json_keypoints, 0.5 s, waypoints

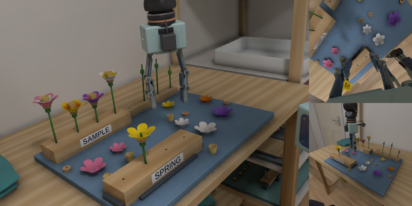R 420 256 163, -1 1 -100, -14 -99 0, 68. Base. Camera -259 545 470, 86 -32 -40, -38 -92 -10
{"arm": {"points": [421.3, 255.5, 282.7, 426.3, 299.6, 162.9, 414.0, 212.8, 162.5]}, "base": [0.0, 0.0, 0.000]}

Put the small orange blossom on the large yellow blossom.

{"arm": {"points": [541.6, 118.8, 231.5, 544.4, 163.0, 111.7, 538.2, 75.6, 111.4]}, "base": [-0.1, 0.1, 0.000]}
